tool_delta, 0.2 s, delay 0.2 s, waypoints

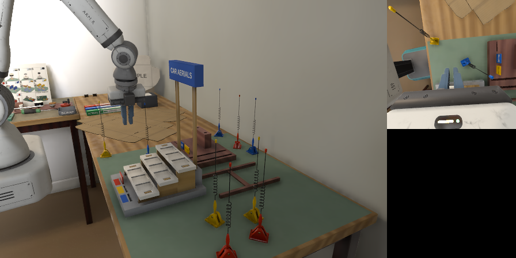R -226 268 874, -11 97 22, 90 0 44, 9. Base. Camera 431, 0 33 95, 100 1 0

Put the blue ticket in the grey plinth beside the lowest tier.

R564553494500501500501 B500500500
